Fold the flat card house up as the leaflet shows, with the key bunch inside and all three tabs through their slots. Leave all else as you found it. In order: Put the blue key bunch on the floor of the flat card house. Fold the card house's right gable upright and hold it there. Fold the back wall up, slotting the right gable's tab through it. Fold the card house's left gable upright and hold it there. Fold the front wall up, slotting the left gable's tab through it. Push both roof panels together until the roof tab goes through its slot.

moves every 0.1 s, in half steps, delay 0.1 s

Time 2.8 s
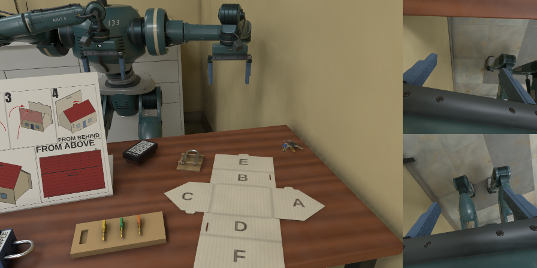C528 R415586513500600500400500500110e343541495 L522589503500600500400500501110e536559572

hold
R500494500 L500494500
R500480500e500482500 L500480500e500482500
R500464500e500464500 L500464500e500464500
R500454500e500454500 L500454500e500456500
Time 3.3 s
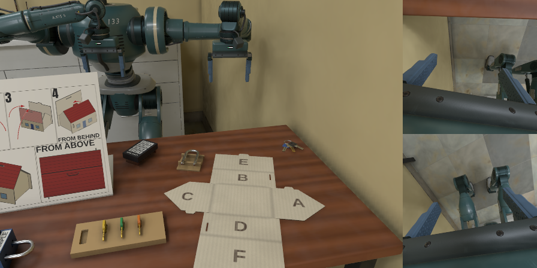C528 R415583513500600500400500500110e343539495 L522586503500600500400500501110e536558571

R500452500e500454500 L500452500e500456498
R500456500e500456500 L500456500e500456500
R500468500e500462500 L500468500e500458504
R500484500 L500484500e498476504
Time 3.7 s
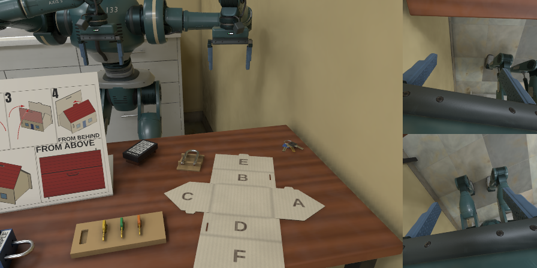C528 R415573513500600500400500500110e343529495 L522576503500600500400500501110e536548571

R500496500
hold
L500500500
hold
hold
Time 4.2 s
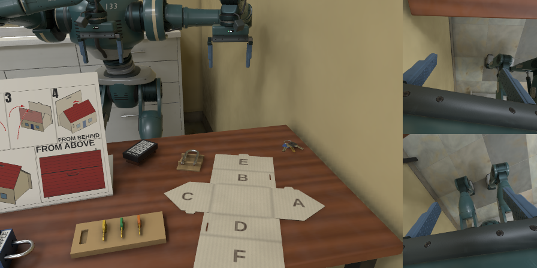C528 R415572513500600500400500500110e343527495 L522575503500600500400500501110e536545572

B506500502
B519501507
B534503512
B546505516
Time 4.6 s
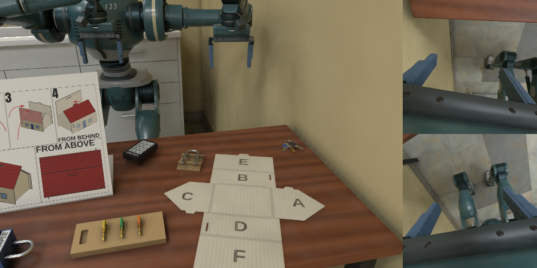C528 R416571509500600499400500498110e343527491 L523574500500600500400500499110e537545569

B554505519
B557505520
B555505519
B548504517
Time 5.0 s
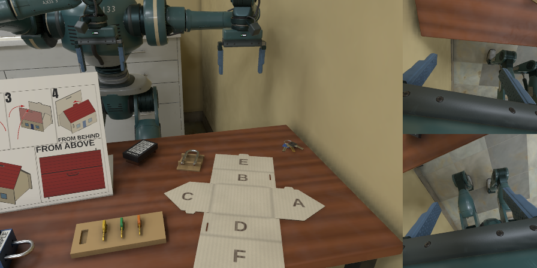C528 R423572485500600500400500493110e351527466 L530575483500600500400500494110e539545555

B536503513
B521502508
hold
hold
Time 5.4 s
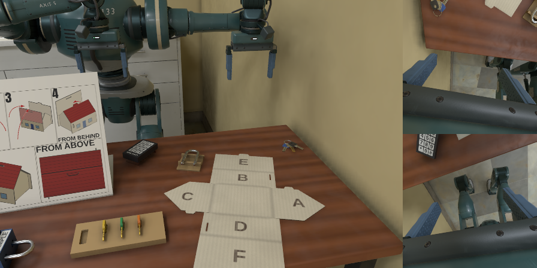C528 R428572472500600500401500489110e357527447 L535575473500600501400500490110e542545543

hold
hold
hold
hold
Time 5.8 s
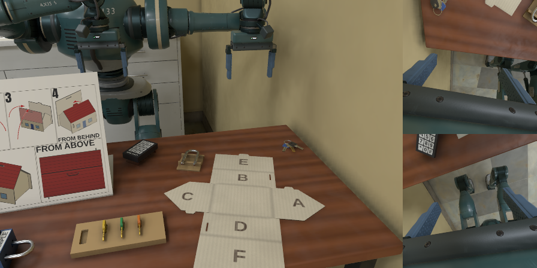C528 R427572473500600500401500489110e357527448 L534575474500600500400500490110e542545544

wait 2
L502502500500496500500
L506504498500492500500
L510504498500488502500
L514506497498484502500
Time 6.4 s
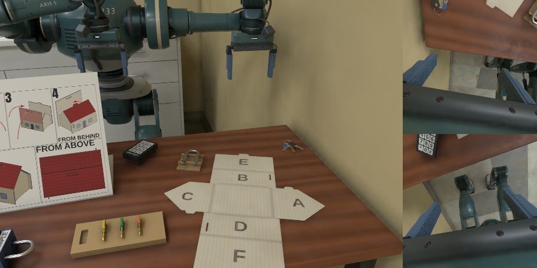C528 R427572473500600500401500489110e357527448 L535575474500600500401500487110e542545544

L516508497498480502500e498510502
L520512495498476502500e498512500
L522514493498472502500e498512500
L524516493498468502500e498512500
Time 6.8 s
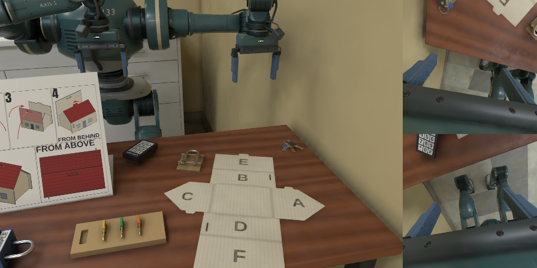C528 R427572473500600500401500489110e357527448 L539577473498600499404498473110e542547544

L526518493500464504500e498514496
L526522491500462504500e498518494
L528524491500462504500e498520496
L525526489500462504500e500516492
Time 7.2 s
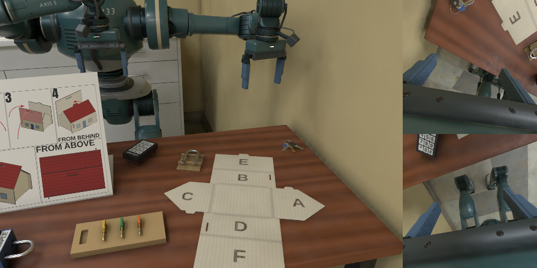C528 R427571473500600500401500489110e357526448 L544581471496600498415496448110e542550543

L525528487500460504500e500518490
L525528485500460504500e499516486
L523530485500460502500e499516484
L521532483502460502500e499516482
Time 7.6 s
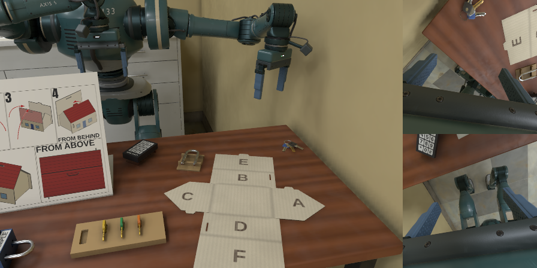C528 R427571473500600500401500489110e357526448 L549587468494600497434494425110e542553541

L519530481502460502500e499516478
L517526481502462502500e499514478
L517526481504464500500e499512476
L517524479504466500500e499508476
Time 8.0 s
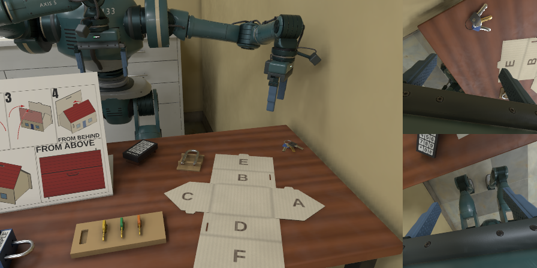C528 R427571473500600500401500489110e357527448 L554594464493600497459495409110e541556537

L515520477502468498500e499506476
L513518479502472498500e499506476
L511516481502474496500e499504478
L511512481502476496500e499502480
